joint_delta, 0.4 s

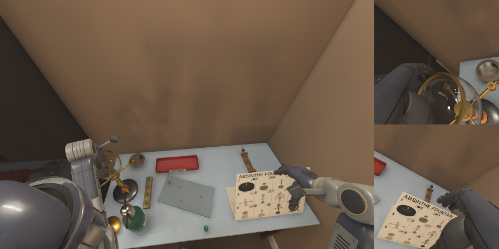R joints 49 22 -38 129 27 -108 -4, 403 -233 476, 0 0 -100, 98 20 0, 96, tips 15 -12 123, 21 106 124, 4 106 125, -13 107 122, -28 104 102. L joints 83 16 -37 107 3 -84 13, 346 526 378, 0 -1 -100, -56 -83 1, 96, tips 15 21 118, 21 -115 119, 5 -115 121, -12 -116 117, -27 -111 98. Torso joints 832. Base. Head 18 43. Camera 112 25 960, 70 22 -68, 30 -95 0

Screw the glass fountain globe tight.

R500500500500501500500500i500500500r500500500 L460505496496420476618500t500500500l500498498 B500500500
